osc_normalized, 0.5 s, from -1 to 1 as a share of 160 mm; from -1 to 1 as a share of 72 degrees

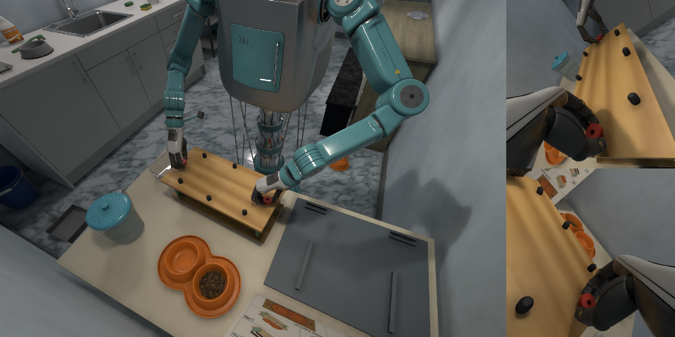R 443 -129 147, 0 1 -100, 92 40 0, 21, tips 15 26 124, 21 61 125, 4 63 126. L 423 226 147, 0 1 -100, -54 84 0, 21, tips 16 -27 124, 22 -63 125, 4 -63 125. Base. Camera 789 424 787, -54 -37 -76, -53 85 -3

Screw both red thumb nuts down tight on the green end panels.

[0.009, -0.009, 0.001, -0.004, -0.002, -0.722, 0.87, -0.007, -0.006, 0.005, 0.000, 0.000, 0.000, 0.000, 0.000, 0.000, -0.005, 0.003, -0.001, 0.003, 0.000, -0.716, 0.87, 0.000, 0.000, 0.000, 0.000, 0.000, 0.000, 0.000, 0.000, 0.000, 0.000, 0.000, 0.000]
